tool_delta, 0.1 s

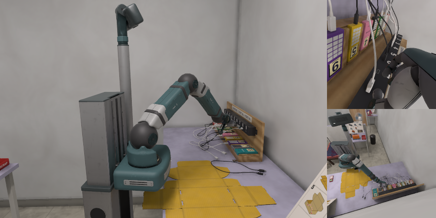R 479 415 1404, 90 42 10, -10 -1 99, 18, tips 17 26 107, 16 74 110, 6 44 74. Base. Camera 580, -1 20 98, 100 3 0

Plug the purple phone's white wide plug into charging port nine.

R492504477505524503497t500501500i501494498m500500500 B500500501
